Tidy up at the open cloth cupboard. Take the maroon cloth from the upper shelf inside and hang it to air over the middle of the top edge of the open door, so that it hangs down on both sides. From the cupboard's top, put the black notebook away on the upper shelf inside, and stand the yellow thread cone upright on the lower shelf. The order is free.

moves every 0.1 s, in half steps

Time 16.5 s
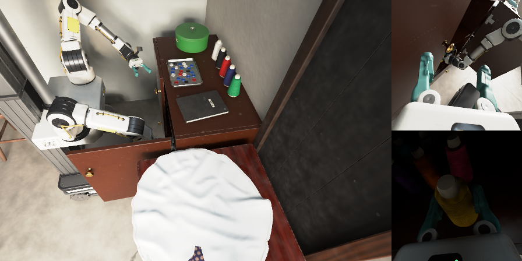C552 R495790437588541524527500404045e439696396 L435699497562527427429481432072e346631532

R517518502500498500500
R507512499
hold
R499502498
hold
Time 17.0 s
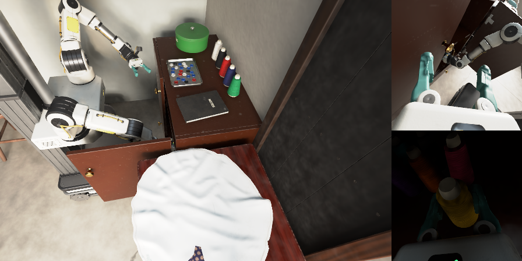C552 R497791438588540525528500404044e437699396 L435699497562527427429481432072e346631532

hold
R499506498500500500528
hold
hold
hold
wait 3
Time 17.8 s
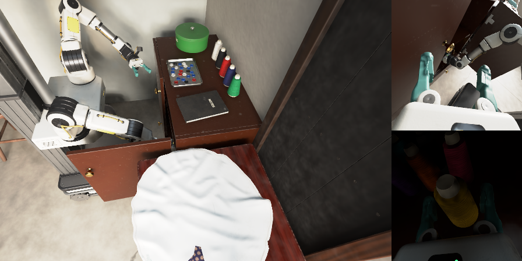C552 R497792438588540525528500404072e437700396 L435699497562527427429481432072e346631532

hold
R486496496496502501500
R463494487490506501500
R434488477481510503500
R407482470474514503500
